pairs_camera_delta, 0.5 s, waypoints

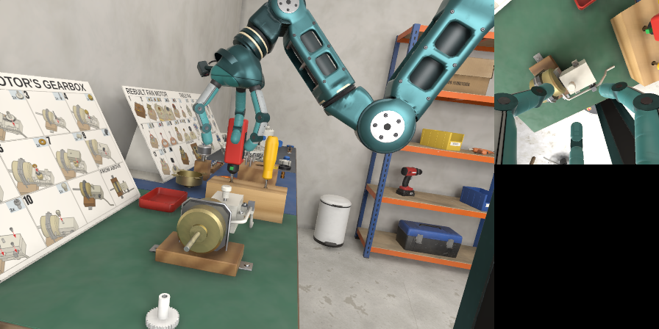R -29 -48 590, -13 97 20, 92 4 38, 69, tips 0 -43 153, 37 22 153, -37 21 153. Camera 1077, 13 -97 -20

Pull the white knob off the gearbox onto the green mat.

position x=-5 y=+65 z=-2 rotation rx=+0.0 ry=-0.4 rz=-0.3 grip=-1 thumb thumb_x=+0 thumb_y=+0 thumb_z=+0 index index_x=+0 index_y=+0 index_z=+0 middle middle_x=+0 middle_y=-1 middle_z=+0
